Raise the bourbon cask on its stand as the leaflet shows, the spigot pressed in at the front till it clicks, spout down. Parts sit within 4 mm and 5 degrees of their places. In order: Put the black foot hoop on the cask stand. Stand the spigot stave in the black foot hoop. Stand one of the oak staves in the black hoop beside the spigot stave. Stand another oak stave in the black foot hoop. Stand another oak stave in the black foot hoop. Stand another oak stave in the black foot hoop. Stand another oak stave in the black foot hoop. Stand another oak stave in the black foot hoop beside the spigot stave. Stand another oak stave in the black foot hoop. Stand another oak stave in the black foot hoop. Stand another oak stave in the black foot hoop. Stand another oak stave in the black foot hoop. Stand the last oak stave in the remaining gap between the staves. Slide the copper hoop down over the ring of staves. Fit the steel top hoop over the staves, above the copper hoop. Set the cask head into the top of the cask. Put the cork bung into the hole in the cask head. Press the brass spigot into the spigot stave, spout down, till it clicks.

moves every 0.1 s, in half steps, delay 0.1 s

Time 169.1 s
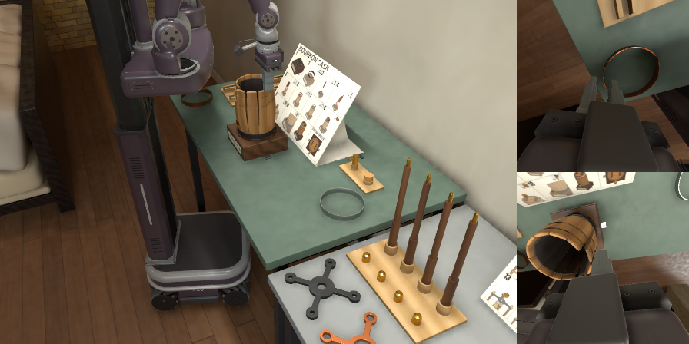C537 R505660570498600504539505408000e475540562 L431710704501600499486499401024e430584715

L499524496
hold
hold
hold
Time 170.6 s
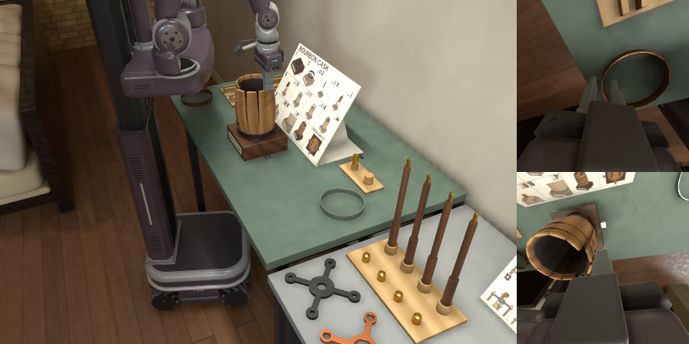C537 R505660570498600504539505408000e474541562 L431717703500600500487500401024e430592717

L497526499
L499526498
L499516498
hold
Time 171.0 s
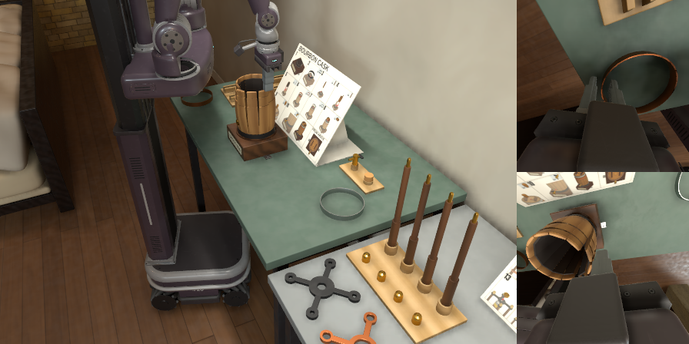C537 R505660570498600504539505408000e474541562 L431723703500600500487500401024e429597717

hold
L499498498502500499476
hold
hold
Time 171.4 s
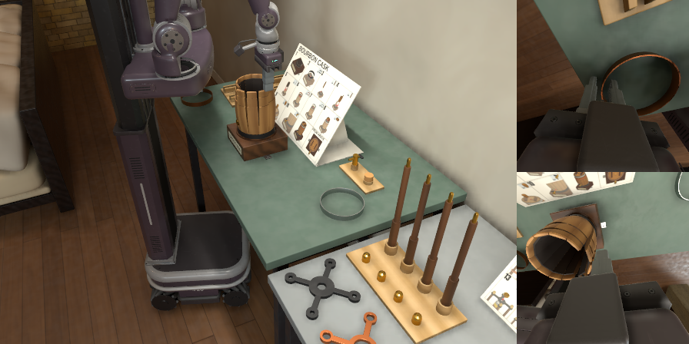C537 R505660570498600504539505408000e474541562 L431723703500600500487500401012e429598717

hold
hold
hold
L501482497
L502462499
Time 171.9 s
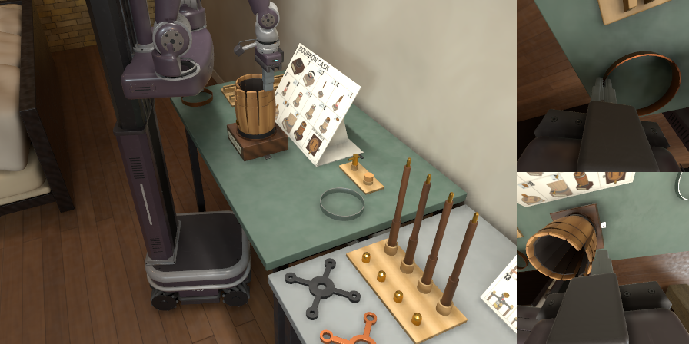C537 R505660570498600504539505408000e474541562 L431723703500600500487500401003e429598717

L508430499498498501500
L515402501498496501500
L527386504500494500500
L537384503500492500500
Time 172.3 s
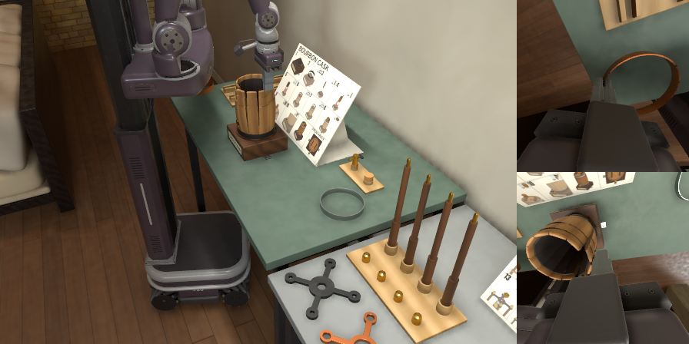C537 R505660570498600504539505408000e474541562 L433707703500600501489501401003e432584714

L547386504498490501500
L559392502497490499500
L573400493497490499500
L584410486499492498500
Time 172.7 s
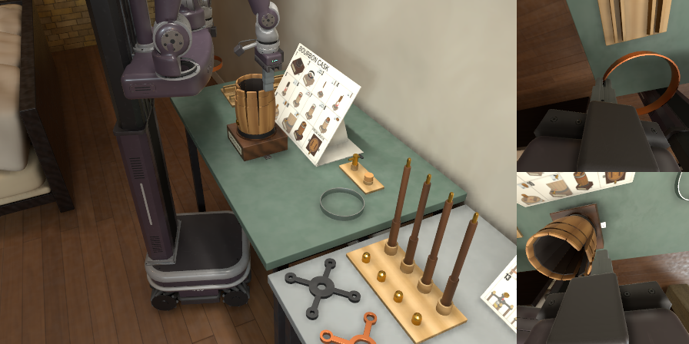C537 R505660570498600504539505408000e474541562 L445683704500600501497501400003e442559701

L590422473500492500500e548440413
L597434463498492501500
L599444447498492501500
L598450433497492499500
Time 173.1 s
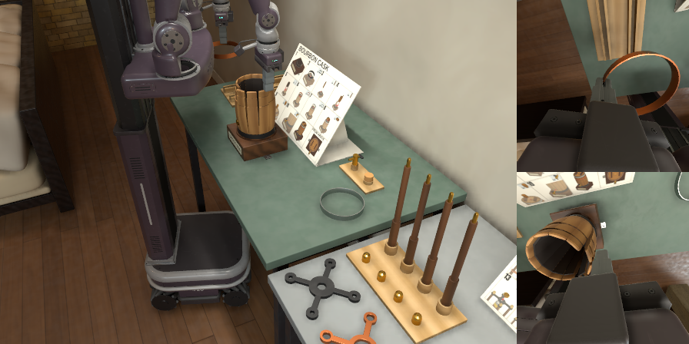C537 R505660570498600504539505408000e474541562 L464667698499600501503501400003e453544682

L590458421497492497500
L582464409497492497500
L573468399497492499500
L560470393496492499500
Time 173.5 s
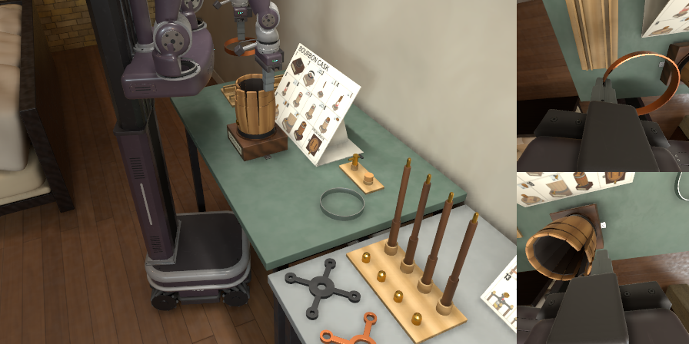C537 R505660570498600504539505408000e474541562 L483659681499600502509502400003e458539666

L549472385495492497500
L537474381495492497500
L524476377496492499500
L512478374496490499500
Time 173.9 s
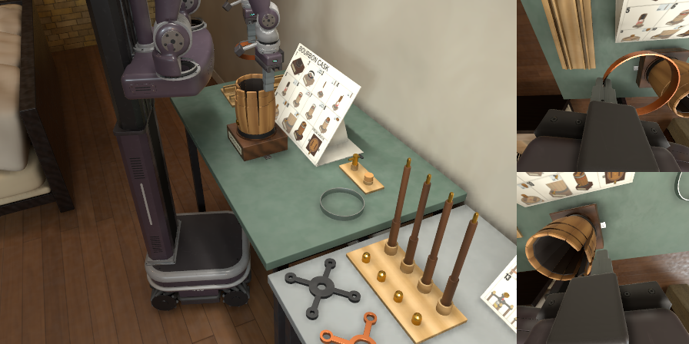C537 R505660570498600504539505408000e474541562 L493654656500600502516502401003e458536654

L500480374496488499500
L488484376496486499500
L479494383496482501500
L477504394496482501500
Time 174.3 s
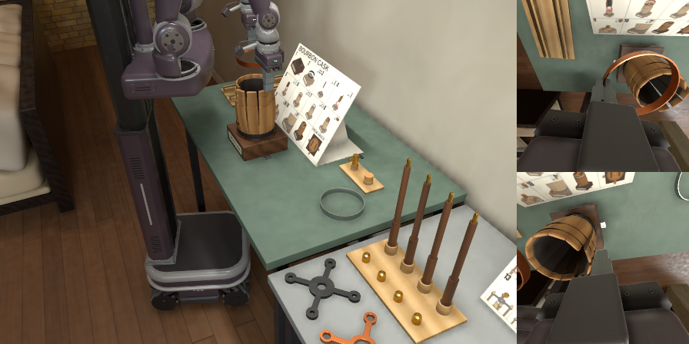C537 R505660570498600504539505408000e474541562 L492650630501600502525502403003e456535644

L485512413496482501500
L494518430496484499500
L504518446496488499500
L508514460496492501500
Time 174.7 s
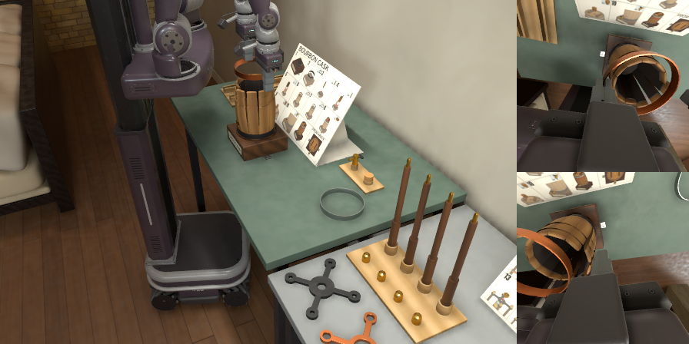C537 R505660569498600504539505408000e474541562 L490654613500600501537501407003e458537635

L507506477
L502500493497498499500
R498498501
L498498501
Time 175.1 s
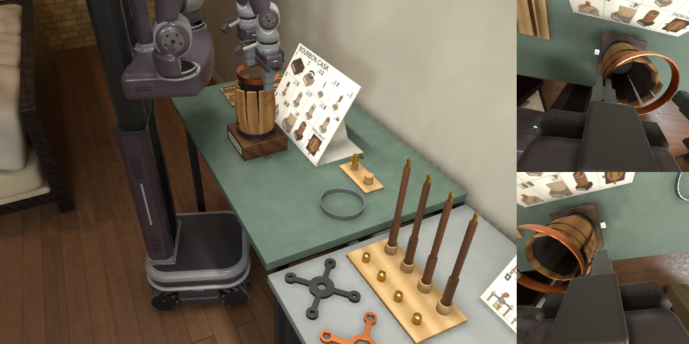C537 R505660569498600504539505408000e474541562 L491655609500600500539500408003e461539631

hold
hold
hold
L497498499
R499498498 L495498497502500499500
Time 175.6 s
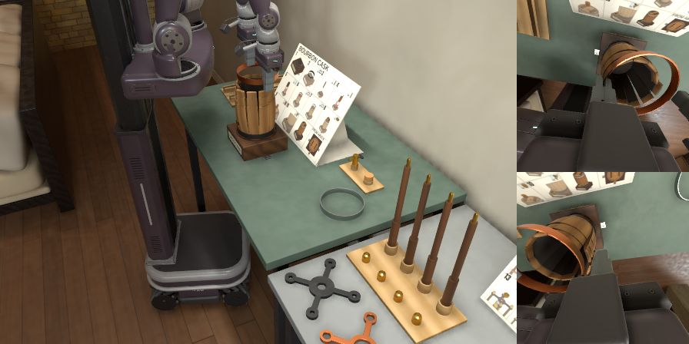C537 R505660569498600504539505408000e474541562 L491655609500600500539500408003e461539631

R501498496 L494498494504500499500
R502498493 L495498491
R502500493 L495498491501500497500
R500500494 L495498491503500497500
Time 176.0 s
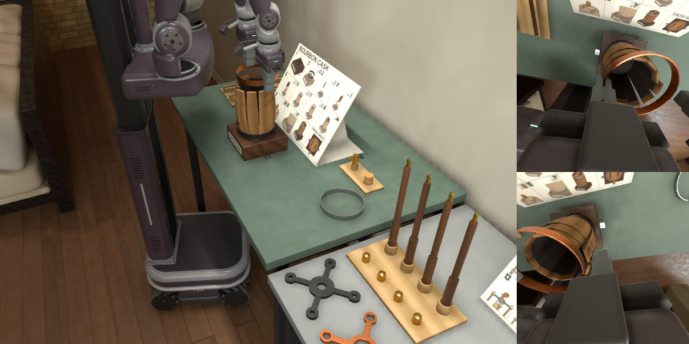C537 R506660568498600505539505408000e474541561 L490655607500600502539502408003e460539630

R500498494 L493498492504500499500
R500498494 L493498492504500499500
R501498496 L495498491
R501498496 L495498491502500499500
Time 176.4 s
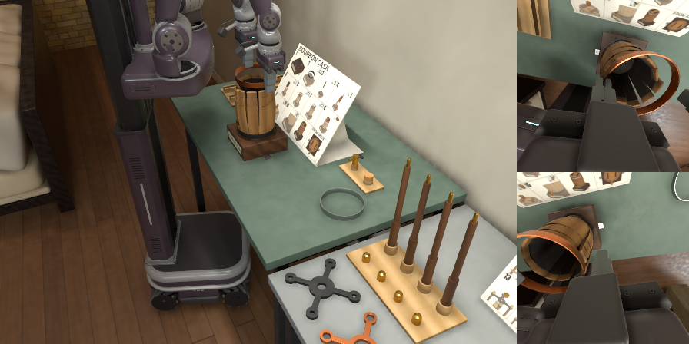C537 R506660567498600505539505408000e474541560 L490655606502600505540504408003e460540628

R500498494 L494498494504500499500
R500498494 L494498494504500499500
R500498494 L493498492504502499500
R501498496 L495498491
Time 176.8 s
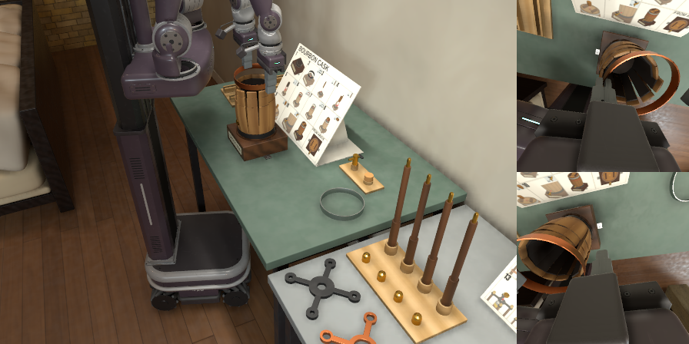C537 R507660566498600505539505408000e474541560 L489655604502600508540507408003e460540626

R501500496 L495500491504500499500
R500500494 L493500492
R502498493 L494500494501500497500
R503498495 L497504497
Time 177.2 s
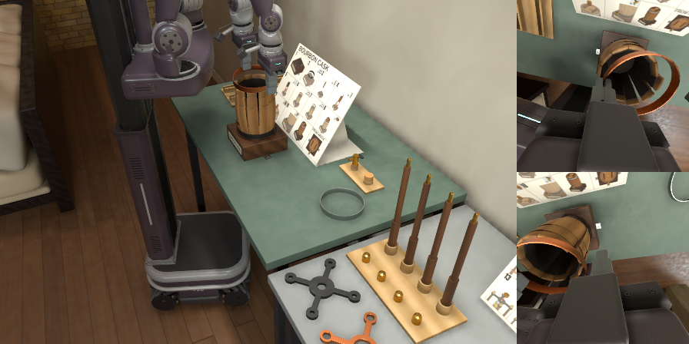C537 R507660564498600505539505408000e475542559 L488656602503599511539509408003e460541624

R501498496 L497506499
R501498496 L498508501500500500500
R499500498 L499506504
R495500504 L499504509
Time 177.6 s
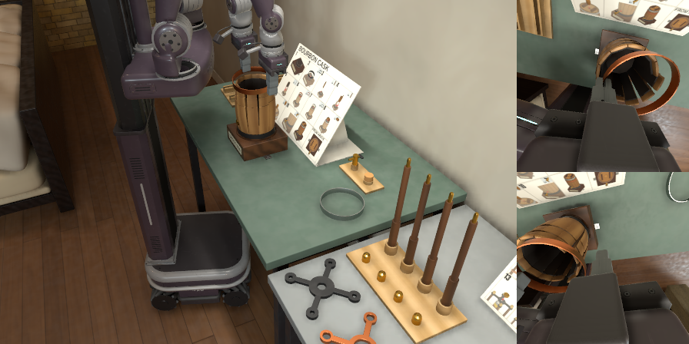C537 R508660563498600505539505408000e475542558 L487657601503599511539509409003e460542623

R492500509 L499502511
R493500511 L499498511
R494502513 L498498513
R494502513 L498498513
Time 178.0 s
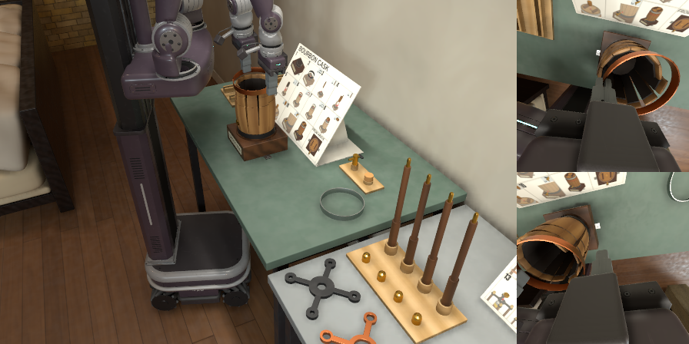C537 R507660564498600504539505408000e475542559 L488658603503599512539510408003e461542623

R491502511 L500498513
R493502511503500501500 L499498511
R493500511 L499498511
R493500511 L499498511
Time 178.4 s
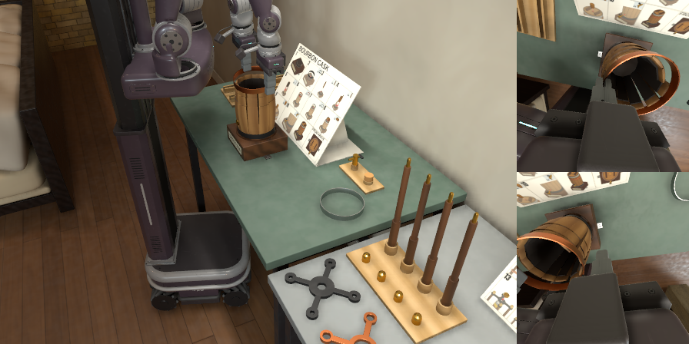C537 R506661566498600505540505408000e475542560 L488658606503599512539509409003e461542625

R493502511 L499498511
R491502511 L498500507497500499500
R491502511 L499504504494500500500
R493500511 L499508503492500501500
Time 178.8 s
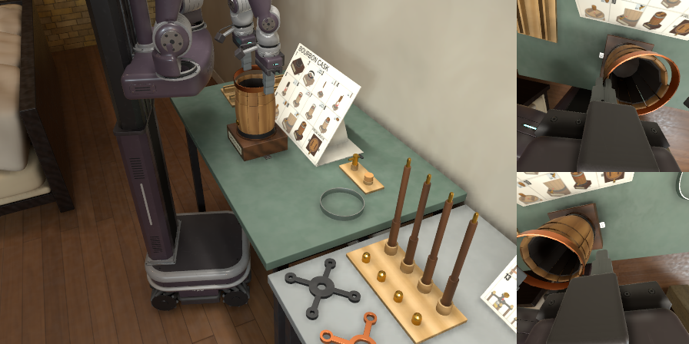C537 R505662568497600505540506408000e475542561 L488658607503599511539509408003e461541626

R493502511 L498508501490500501500
R493502511 L498508501490500501500
R493502511 L498508501490500501500
R493500511 L497510503490500501500
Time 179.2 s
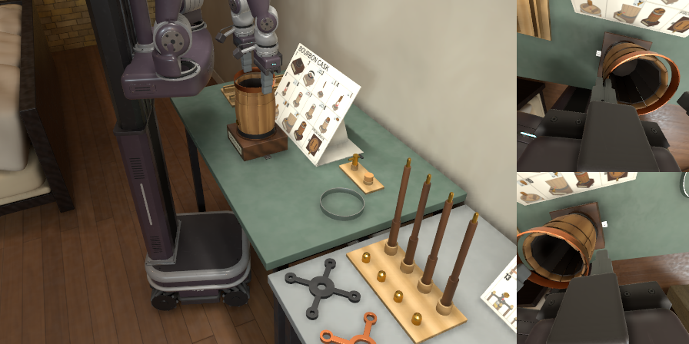C537 R504662570498600505539506408000e475542562 L488660608502600505539503408003e462542627

R493500511 L497508503492500501500
R493502511 L498504501494500500500
R492502509 L500502500496500499500
R492502509501500502500
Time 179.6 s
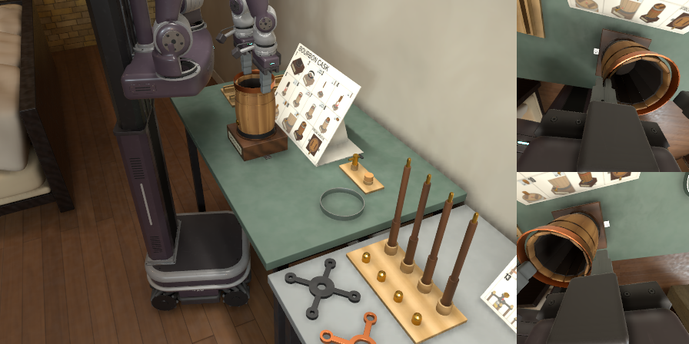C537 R503663572498600505539506408000e475542563 L488662608501600499539498408003e464542628

R494500508
hold
hold
hold
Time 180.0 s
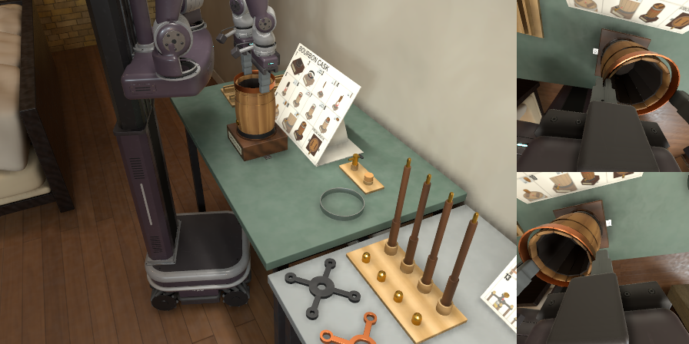C537 R502663574497600505539506408000e475543564 L488663608502600498539498408003e464543628

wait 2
R497498503 L496498501
hold
L496498501
hold
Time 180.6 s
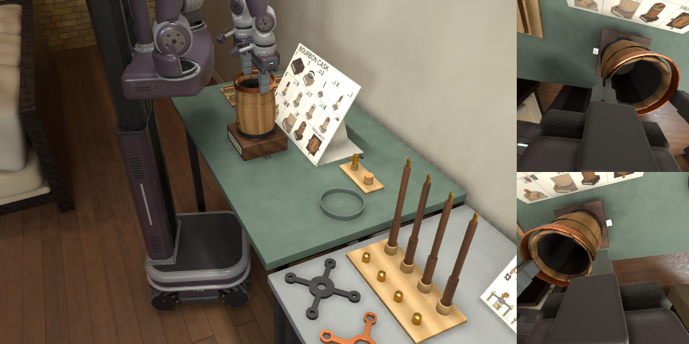C537 R502663574497600505539506408000e475543564 L488663608502600498539498408003e464542628

hold
R496498506
R495498510 L499498498
R493498511 L501498496
R494498508 L502498493
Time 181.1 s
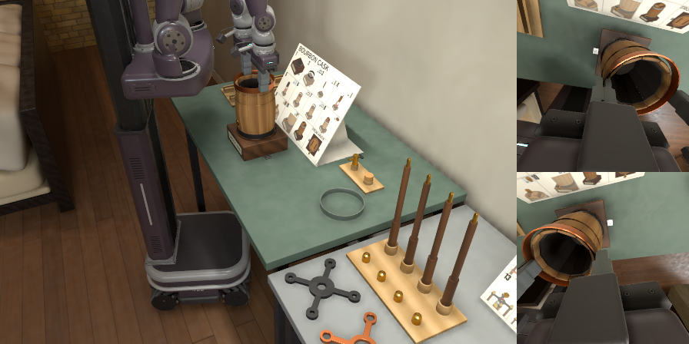C537 R501663575497600505539506408000e475543565 L488663608501600499539498408003e464543628

R494498508 L503496491497500499500
L505496488
L506496487
L508496487497500497510
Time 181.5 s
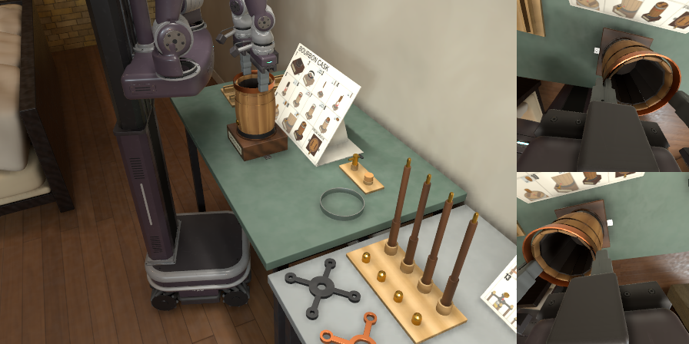C537 R501663575497600504539505408000e475542565 L488663608500600500540500408003e464543627

L508496485495500497505
L503498489496500499496
L508496487
L506496487
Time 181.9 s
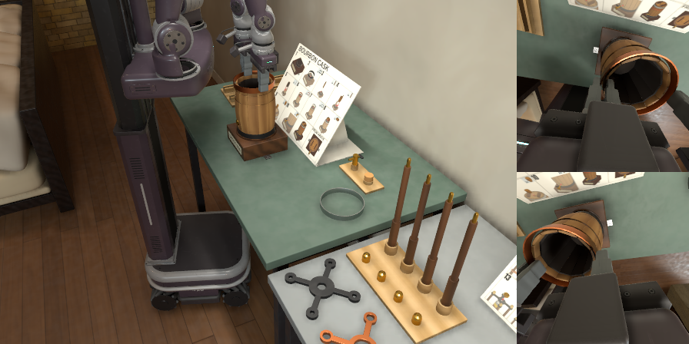C537 R501663576497600504539505408000e475542566 L488663607500600500540500408012e464543627

hold
L507496489497500497506
L507496489
hold
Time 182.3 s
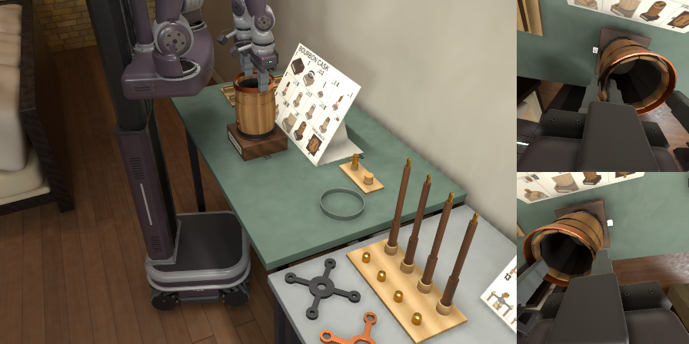C537 R501663576497600504539505408000e475542566 L488663606500600500540500408020e464543626

hold
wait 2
R495508504 L504506492497500497503
R495518504 L504516492
R497524503 L503524495
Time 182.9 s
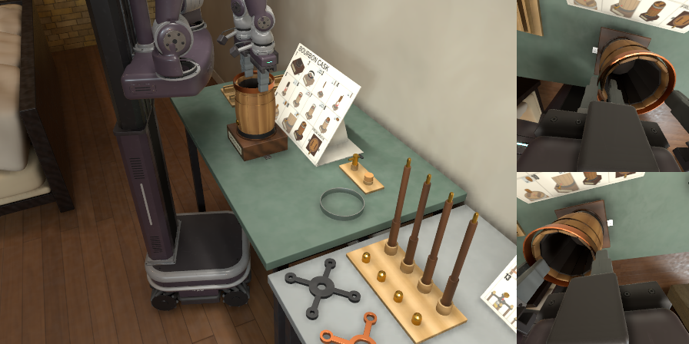C537 R501664576497600505539505408000e475543566 L489664606500600500540499408024e465544626

R497526503 L504524494
R497528505 L503526495
R497526505502500499500 L503524495
R495522504 L503520495
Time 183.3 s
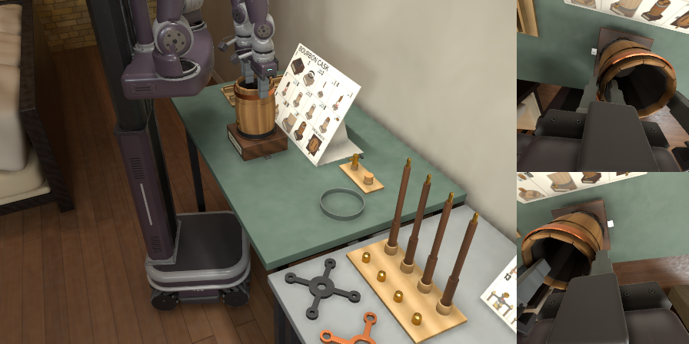C537 R501670576497600505539506408000e480547567 L489669606500600500540499408024e468547623

R495516504 L503516495
R495512504 L502512493
R496510506 L502508493
L503504495
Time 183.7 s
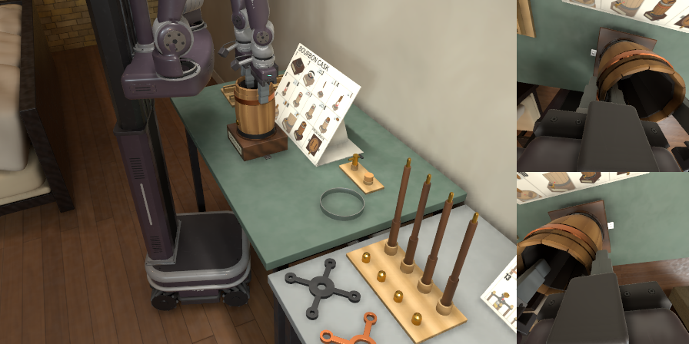C537 R501674576498600505539506408000e483550568 L489674606500600500540499408024e471550621

L503500495
R495502504
hold
hold
R499502496 L501498497
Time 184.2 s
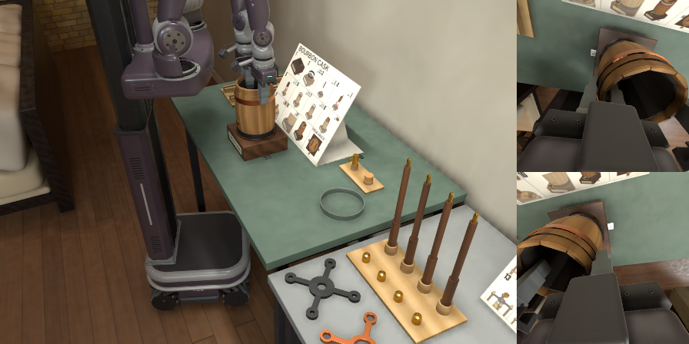C537 R501674576498600505539506408000e483550568 L489674606501600499540499408024e471551620

R502502487 L499498503
R500500487 L497500503497500499500
R501498496 L497500503
hold
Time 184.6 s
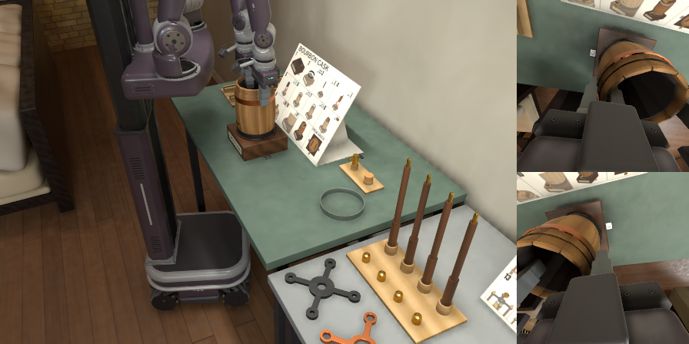C537 R501675574497600506539506408000e483551566 L489674606501600498540498408023e471551621

hold
R498480501 L498482501
R498462501 L498462501
R498446501 L496446501
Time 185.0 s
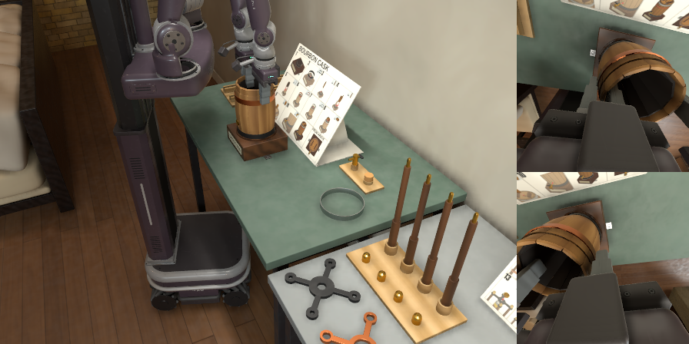C537 R502672574497600506539506408000e482550566 L489672606501600498540498408023e470550622

R499444498500500500510 L497440503
R510460486498500501507 L504448513
R528486470 L510462532500502500504
R550520446498500501505 L521478565501510502500
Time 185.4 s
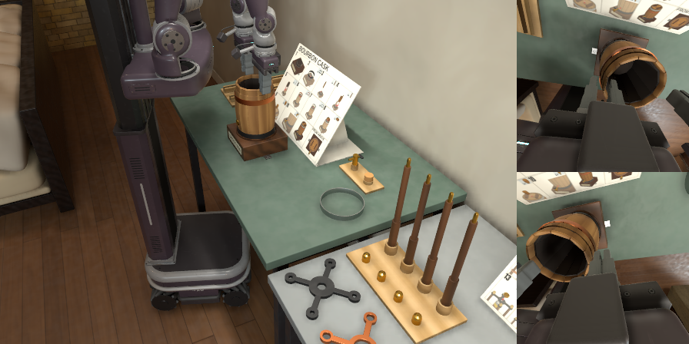C537 R503663572497600505539506408004e475543563 L489661608502600498539497408024e464542628

R567546428497500499511 L529488598501518502505
R577564419 L532496618503524501500
R576572417495502497505 L528502627504526499506
R574576417 L528506627504526499500
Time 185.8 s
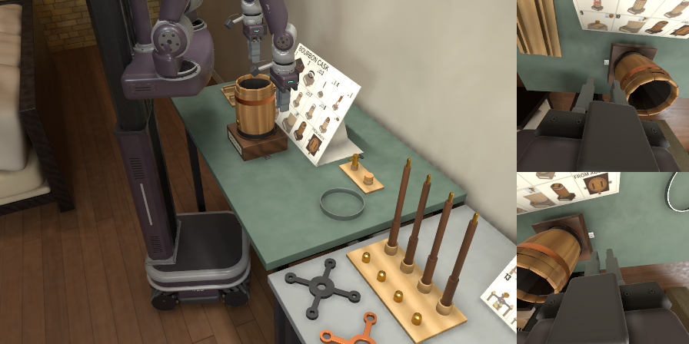C537 R518673557497600505539506408020e488551556 L495659629501600497526497404038e464539639

R572580418495500497504 L527508630504528501505
R571582419494500496500 L529508629504528501500
R571584420 L531510629504528501506
R570586423 L540516624504530499500
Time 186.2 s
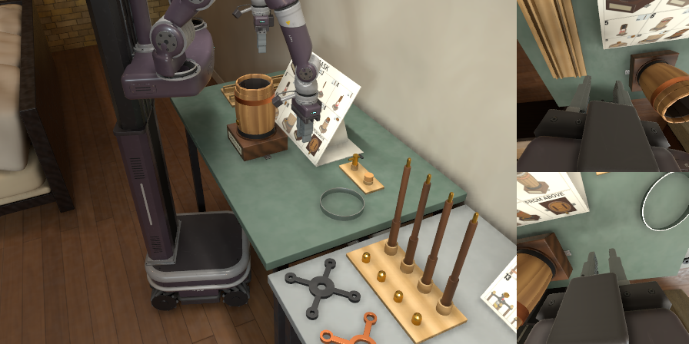C537 R533690540498600503539504408024e502568545 L502660656500600497507497400049e469541652

R568588424496500495500 L553526620504532499511
R563588429494500496500 L568536606506538498500
R557584436495500497503 L580546592506546498512
R542564453497502497500 L589556574504552499500
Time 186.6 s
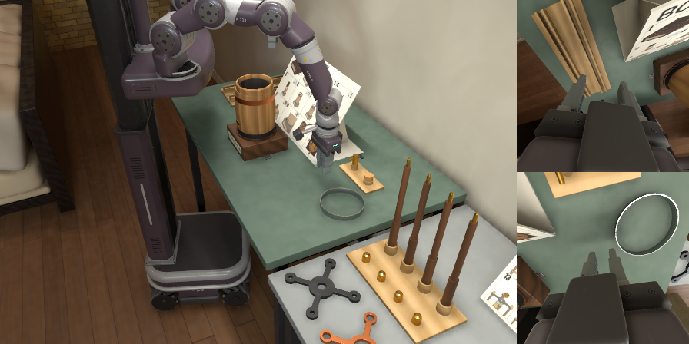C537 R548709525498600501539502408025e511590535 L515666679500600498481498402071e478548666

R526542469 L599562559502552499511
R512520486 L601566545501550497500
L604570536503550497511
L603576521503550497500
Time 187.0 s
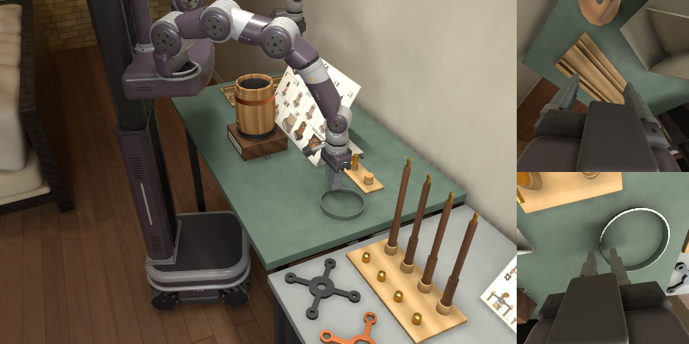C537 R553717519499600501538501408027e513604532 L536680691499600498446498416094e494565675

L598584504501550497500
L591590481501544496500
L581594464501536496500
L568592449501532496500
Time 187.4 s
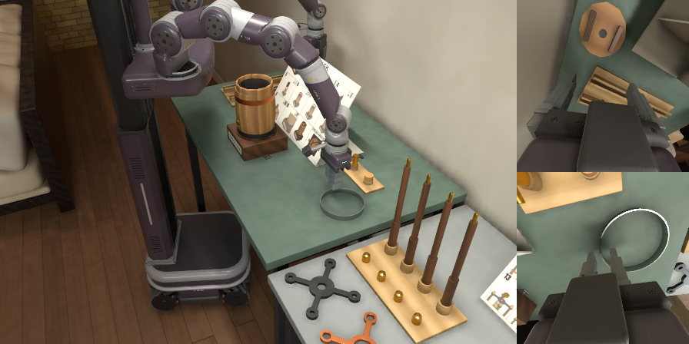C537 R553717519500600500538500408027e513604532 L556697690498600499422498438094e507590675

L556588444501528496500
L540566454501520496500
L524544469501514496500
L510520486
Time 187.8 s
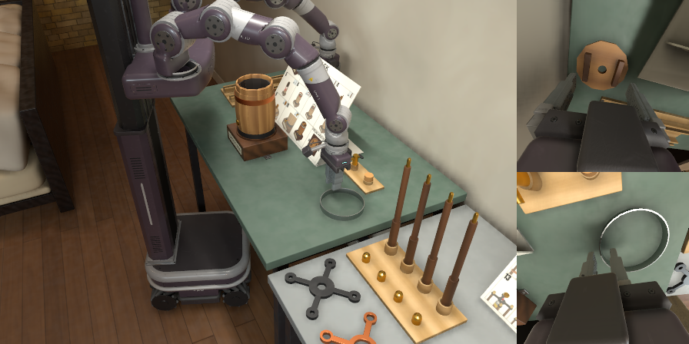C537 R553717519500600500538500408027e513604532 L567713680499600500412499453094e512613669

L501508496
hold
L497500499500500500500
hold
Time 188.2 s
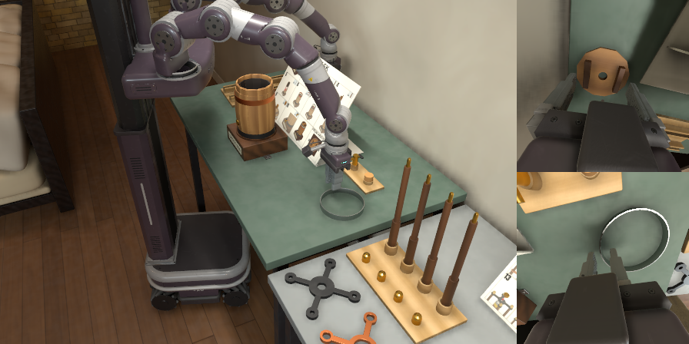C537 R553717519500600500538500408027e513604532 L568715679500600500411500454094e512617667

hold
hold
R495510504
R492522507499498498500
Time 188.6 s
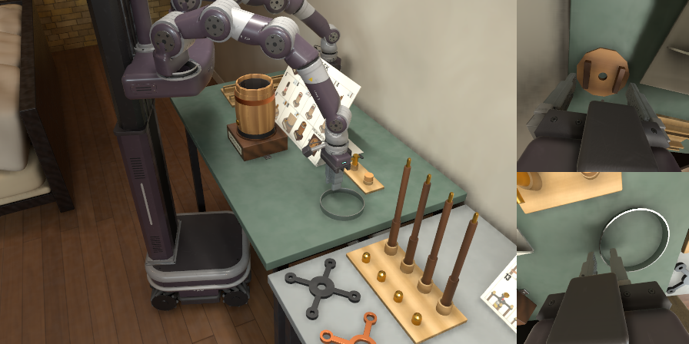C537 R553717519500600500538500408027e513604532 L568715679500600500411500454094e512618667

R493526504
R496524501
R498516501
hold
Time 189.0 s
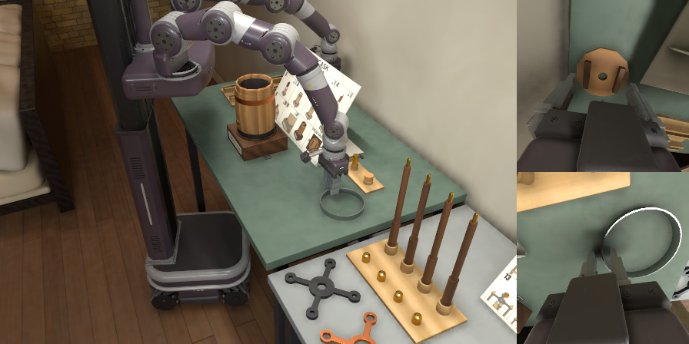C537 R552723520500600500539500408027e513608532 L568715679500600500411500454094e512618667

hold
R496496501500500500473
hold
R498498501
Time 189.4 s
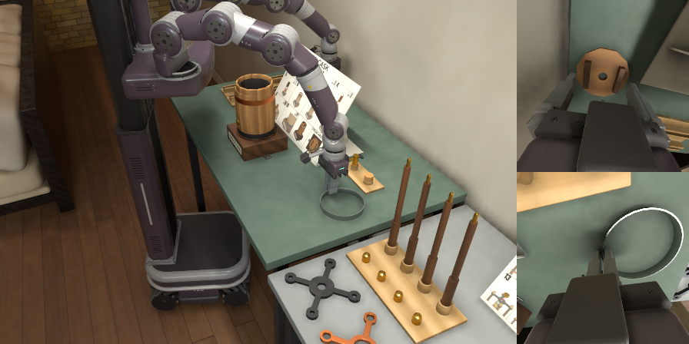C537 R552723520500600500539500408003e513609532 L568715679500600500411500454094e512618667

hold
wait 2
R498480501500502500500
R495456504500504500500
R490422516500512500500
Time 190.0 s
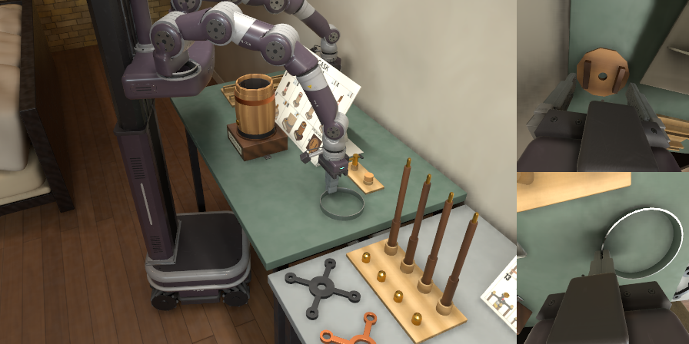C537 R552722520500600500538500408003e513608532 L568715679500600500411500454094e512618667

R480394529500524500500
R472380543500536500500
R465380553501544502500
R461382563501552502500
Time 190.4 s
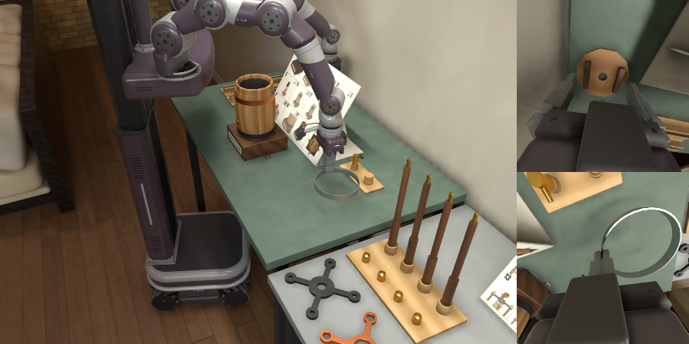C537 R548703525501600500522499403003e510587536 L568715679500600500411500454094e512618667

R459386568501556502500
R454392572503560501500
R451396577503564501500
R446402580503568501500
